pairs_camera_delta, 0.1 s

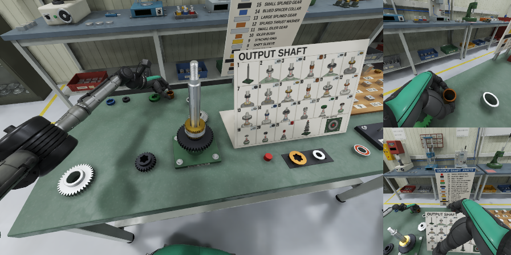R 299 -234 157, -59 48 65, 11 -75 65, 96, tips 15 -12 123, 21 106 124, 4 106 125, -13 107 122, -28 104 102. L -106 -159 696, 63 56 53, -10 74 -66, 16, tips 15 -25 124, 16 -69 125, 6 -44 68, -10 -40 59, -21 -40 54. Base. Camera 431, -3 -66 -75

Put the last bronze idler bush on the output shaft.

R: position x=+0 y=+0 z=+0 thumb thumb_x=+0 thumb_y=+0 thumb_z=+0 | L: position x=+0 y=-3 z=-5 grip=-15 thumb thumb_x=+2 thumb_y=-22 thumb_z=-7 index index_x=+3 index_y=+22 index_z=-7 middle middle_x=+0 middle_y=+0 middle_z=-2 ring ring_x=+0 ring_y=-1 ring_z=-2 little little_x=+0 little_y=-1 little_z=-1 | base forward=+0 left=+0 turn_left=+0.0
